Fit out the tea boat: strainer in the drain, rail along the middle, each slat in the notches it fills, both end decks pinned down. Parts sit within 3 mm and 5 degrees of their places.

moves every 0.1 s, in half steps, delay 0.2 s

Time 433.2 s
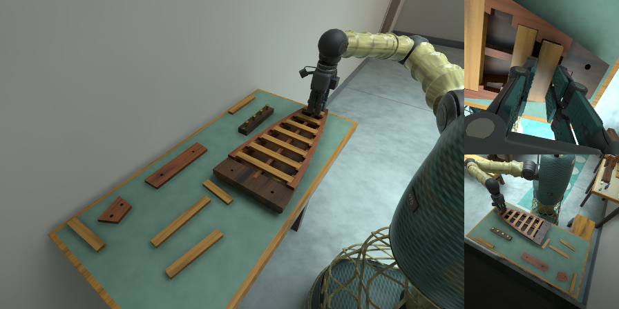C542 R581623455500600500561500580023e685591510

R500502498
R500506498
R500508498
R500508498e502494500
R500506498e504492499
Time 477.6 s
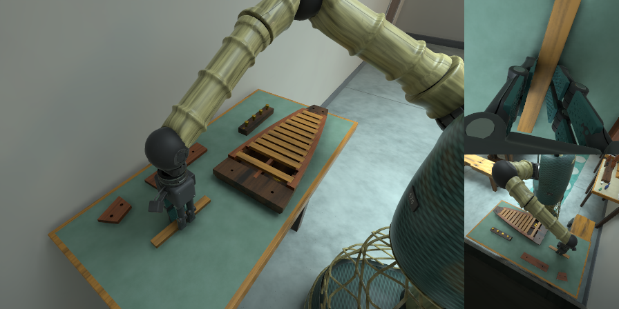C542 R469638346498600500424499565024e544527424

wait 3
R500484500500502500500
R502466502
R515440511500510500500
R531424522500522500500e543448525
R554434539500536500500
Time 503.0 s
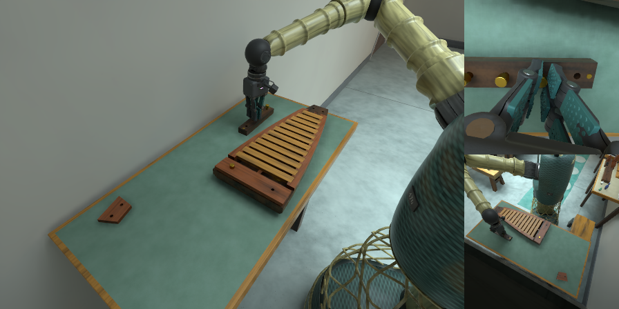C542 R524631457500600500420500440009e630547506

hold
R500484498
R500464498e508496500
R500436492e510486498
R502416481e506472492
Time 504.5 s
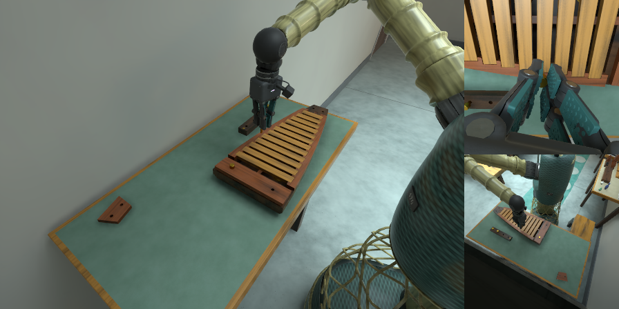C542 R527612407500600501420500440009e611527492

R507504392e432466445
R507504396e434470443
R506504400e436474445
R506506408e440476444
R506508417e447480446
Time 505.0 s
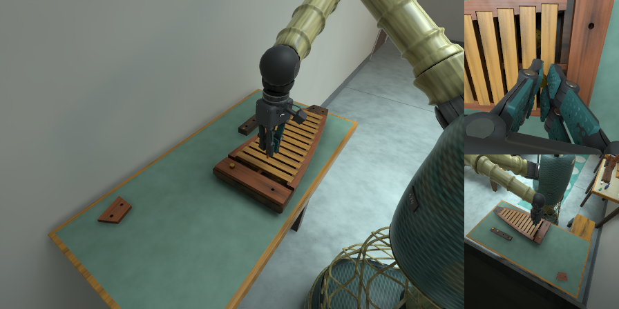C542 R529613379500600500420500440009e592517476

R504512425e452488451
R501514442e460494460
R501516459e469498470
R503516475
R501514487
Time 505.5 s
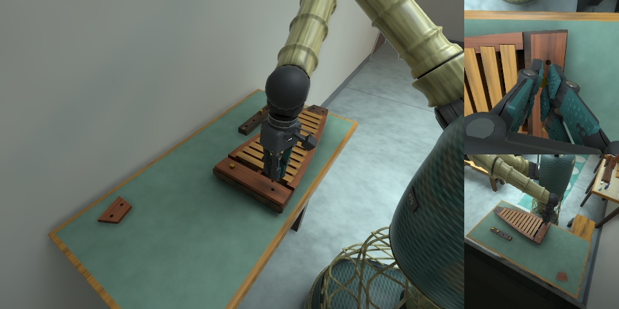C542 R530616364500600500420500440009e580514464

hold
hold
hold
hold
R500502498502500502500
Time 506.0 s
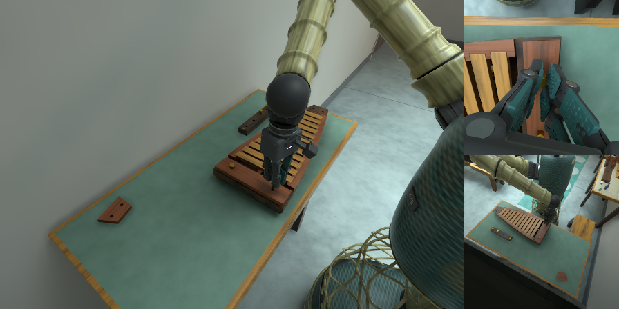C542 R530618362500600500420499440009e578514462

R500506498505500505500
R502508498
R502508498
R500510500
R500510500
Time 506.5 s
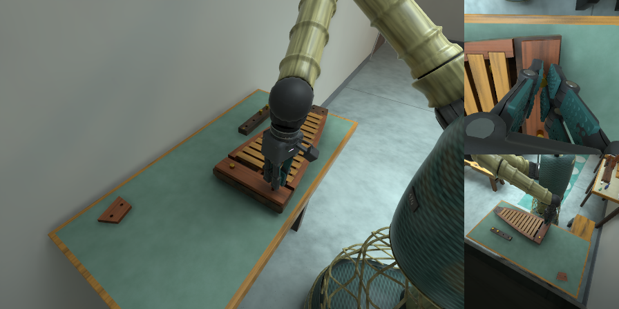C542 R530619362497600502420499440009e577513460

R500508500
R500508500
R502510500
R502510500
R500510500
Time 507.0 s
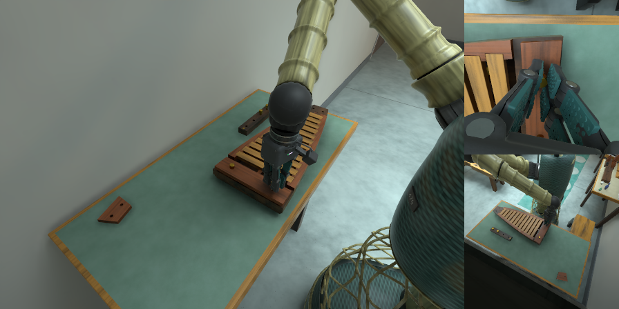C542 R530622362497600502420499440009e576514460

R500508500
R500508500e495510503
R500510500
R500510500
R500508498
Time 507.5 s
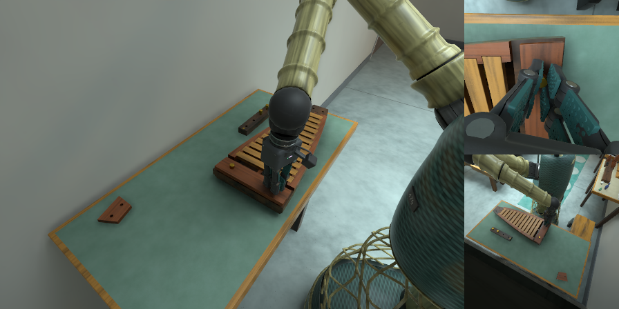C542 R530625362497600502420499440009e575515460

R500504498
hold
hold
R500502500500500500512
hold
hold
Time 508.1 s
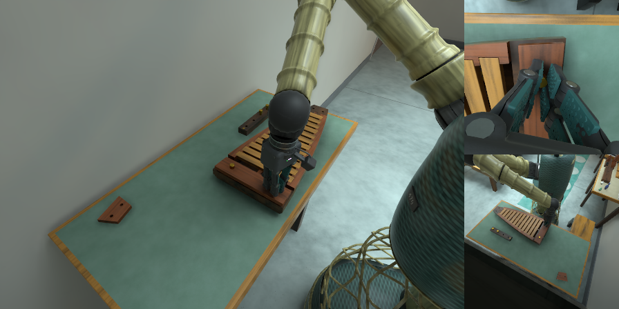C542 R530626362497600502420499440011e574515460

hold
R500490500
R500476500
R479470497500506500500
R441470493500516500500e486498485
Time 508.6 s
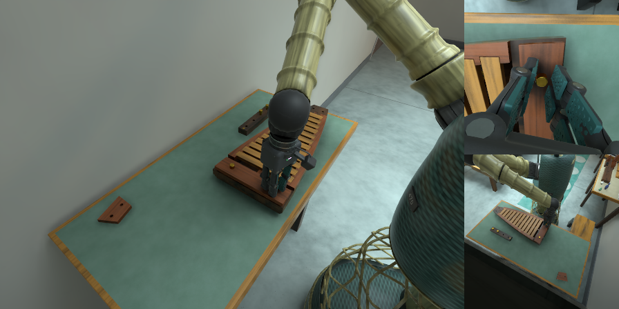C542 R530623362497600502420499440021e575514460

R412482491498524500540e472506477
R398496492498528500540e462510468
R395506491500528500540e454514459
R391510490500530500525e451518456
R391512490498530500500e451520456
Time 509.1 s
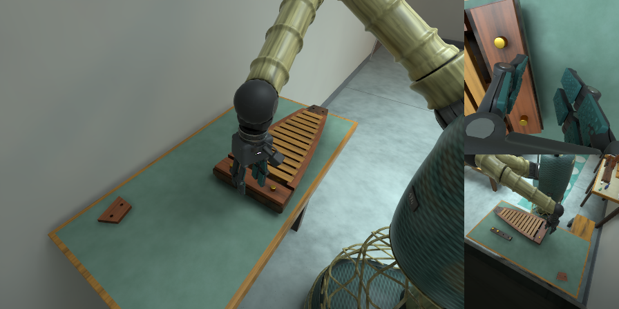C542 R508620360498600502409499459066e567516453

R391512490498530502500e453522455
R393512489498530502500e453524453
R391512490500530502500e452526449
R392512492500530502500e451530447
R391512490498530502500e453534445
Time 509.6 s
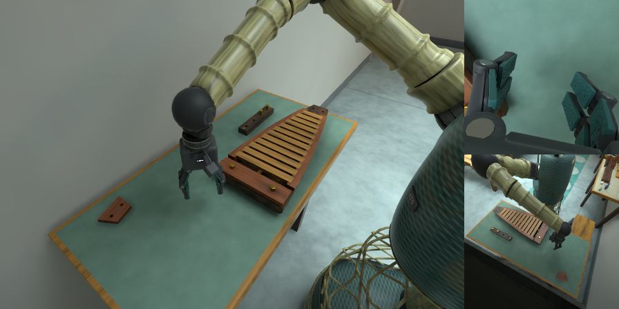C542 R475623357499600501401500489072e554523440

R391512490498528502500e454536443
R391512490500528502500e453540439
R391512490500530502500e455544436
R395514491500530502500e456548432
R402514491501526504500e458550432
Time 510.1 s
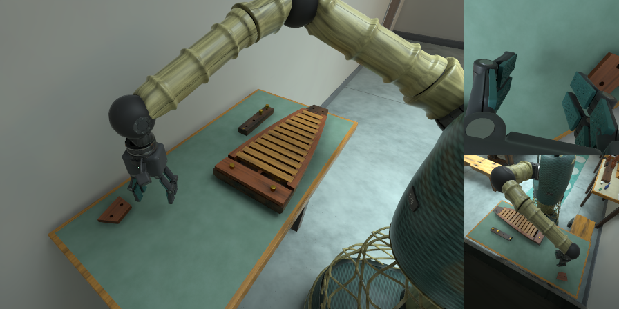C542 R448626355500600500401500514072e540534423

R410516492501524504500e463554437
R424520492500520502500e470550439
R445524494500516502500e477544454
R467522497501510504500e486528472
R484518500
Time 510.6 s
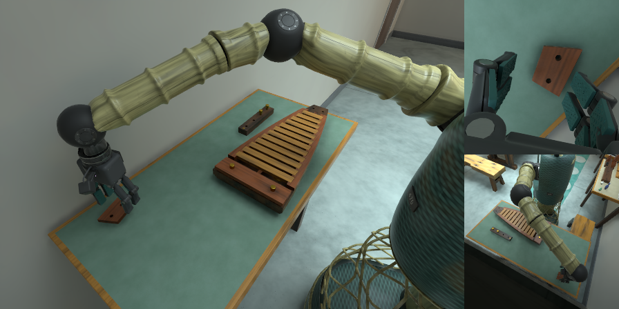C542 R426631353500600500406500535072e531549406

R494512499500502502500
hold
hold
hold
hold
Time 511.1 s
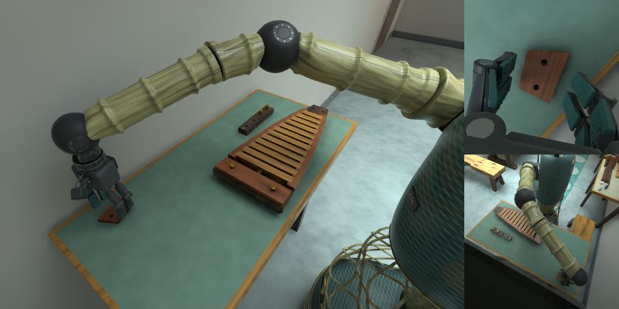C542 R423634353499600500407499537072e530551404

R500510500
R500520500
R502524500
R502522500
R500512500
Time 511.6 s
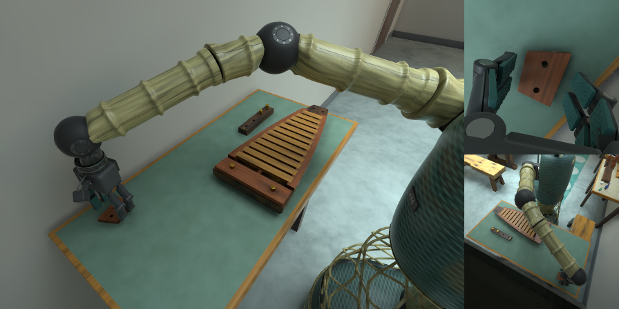C542 R423637353499600500407499537072e529553404

hold
R500500500
R502500500500500500460
R500500500500500500460
R500500500500500500460
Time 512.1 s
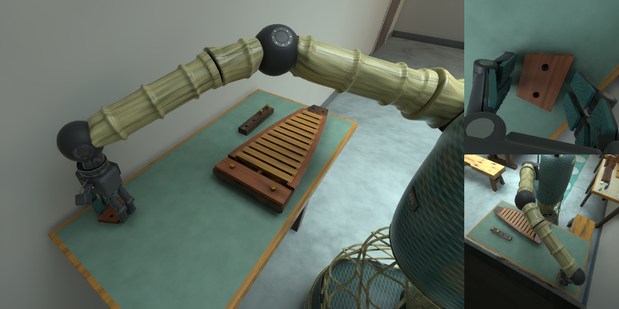C542 R423639353499600500407499537064e529553404

R500500500500500500460
R500500500500500500490
R500500500500500500490
R502500500500500500490
hold
R500500500
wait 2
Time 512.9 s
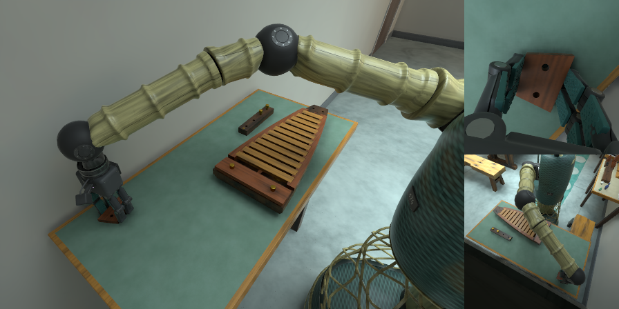C542 R423639353499600500407499537053e529553404

R500484500
R504466501500498500500
R517440511500496500500e513464524
R531424522500492500500
R556434541500488498500
R578458554500484498500
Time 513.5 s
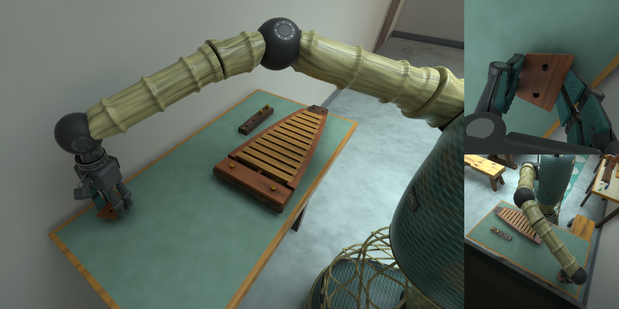C542 R427627355498600500406498534053e532545409

R587480560500480498500e556448602
R592492563500478498500e556462602
R592496563500480498500e559466598
R592496563500480498500e559470591
R592496563499480496500e563476588
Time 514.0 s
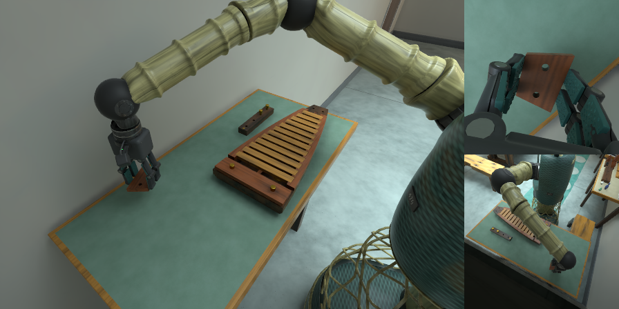C542 R448622370498600500402498518053e547531435

R593500565499478496500e566480586
R592500563500478498500e567484581
R592496563502480498500e571486580
R592496563502480498500e573490578
R592498563500480498500e576494575
